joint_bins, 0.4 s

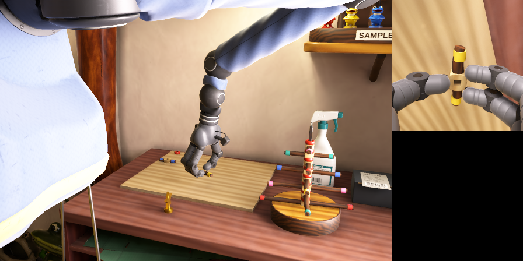R joints 97 37 -122 114 -52 -8 3, 672 -128 79, 7 16 -98, -94 34 -1, 16, tips 0 -21 158, 15 18 160, -15 17 160. Torso joints 774. Base. Camera -331 -591 524, 87 42 -27, 43 -90 0

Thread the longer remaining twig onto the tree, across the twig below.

152 155 127 142 117 149 99 2 128 128 128 128 128 128 128 128 128 126 128 128 128
